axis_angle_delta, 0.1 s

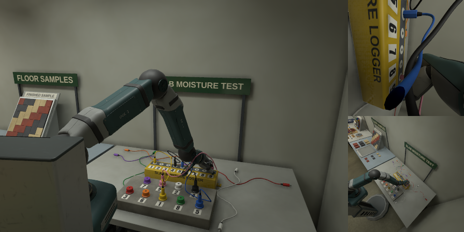R 597 -417 66, 13 -73 -67, 99 13 5, 18, tips 16 24 107, 17 71 107, 7 43 70. Base. Camera -420 -315 597, 96 9 -25, 9 -100 0

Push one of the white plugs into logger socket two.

position: 0.4 1.8 1.6; rotation: 0.01 -0.01 1.00 1.3; gripper: 1.6; thumb: 0.0 0.0 0.0; index: 0.0 -0.2 0.0; middle: 0.0 0.0 0.4
base: 0.0 0.0 0.0
